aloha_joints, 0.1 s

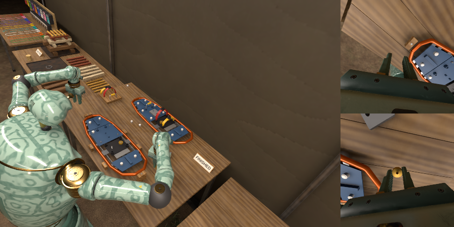R joints 111 63 -96 109 -122 107 -4, 499 -319 883, 1 0 -100, 27 -96 0, 24. L joints 110 74 -81 115 144 -129 -72, 452 370 953, 0 1 -100, 34 -94 -1, 29. Torso joints 203. Base. Camera -77 -744 1829, 64 45 -62, 65 -75 12
[1.917, 1.289, -1.407, 2.001, 2.506, -2.251, -1.262, 0.27, 1.937, 1.101, -1.673, 1.911, -2.125, 1.874, -0.069, 0.22, 0.203, 0.000, 0.000, 0.000]

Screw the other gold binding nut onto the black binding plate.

[1.918, 1.290, -1.406, 2.002, 2.507, -2.252, -1.262, 0.27, 2.021, 1.028, -1.671, 1.969, -2.083, 1.941, -0.224, 0.00, 0.203, 0.000, 0.000, 0.000]
